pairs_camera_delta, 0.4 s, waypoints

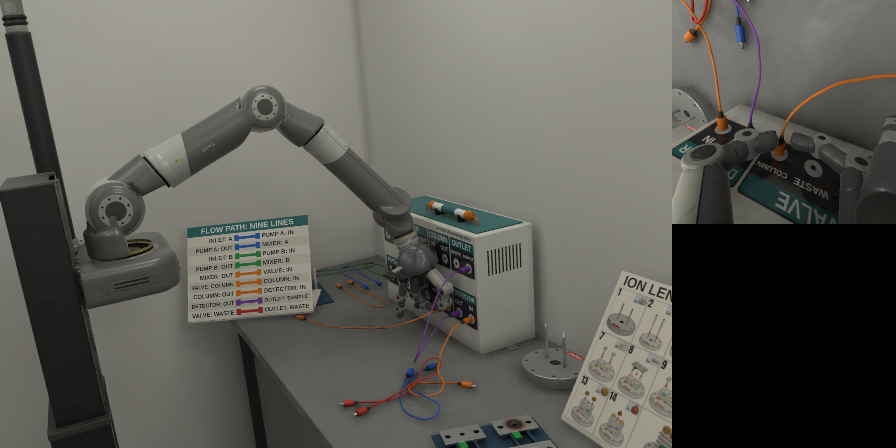R 251 213 1536, 41 91 3, -44 17 88, 13, tips 0 -19 157, 30 124 158, 0 18 160, -30 122 159. Base. Camera 689, -11 -96 -25

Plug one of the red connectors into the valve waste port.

position x=-5 y=-5 z=+0 rotation rx=+0.0 ry=+0.2 rz=+0.1 grip=+1 thumb thumb_x=+0 thumb_y=-1 thumb_z=+0 index index_x=+0 index_y=+1 index_z=-1 middle middle_x=+0 middle_y=+0 middle_z=+1 ring ring_x=+0 ring_y=+3 ring_z=-2 | base forward=+0 left=+0 turn_left=+0.0
